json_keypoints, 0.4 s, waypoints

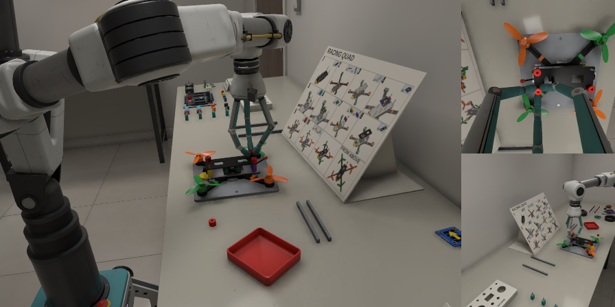R 580 -70 59, 0 1 -100, -85 52 0, 10, tips 0 -10 199, 9 5 199, -12 6 199. Base. Camera 468 -860 428, 7 90 -42, 99 -11 -8
{"arm": {"points": [580.3, -70.5, 178.7, 592.9, -77.3, 58.7, 567.7, -61.8, 58.8], "thumb": [0.0, -10.0, 198.8], "index": [9.5, 4.8, 199.1], "middle": [-11.6, 5.5, 199.4]}, "base": [0.0, 0.0, 0.000]}

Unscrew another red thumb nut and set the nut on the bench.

{"arm": {"points": [580.3, -69.7, 179.1, 588.8, -63.7, 59.1, 571.8, -74.2, 59.1], "thumb": [0.0, -2.5, 196.2], "index": [-1.2, -0.5, 194.6], "middle": [0.3, 0.4, 195.3]}, "base": [0.0, 0.1, 0.000]}
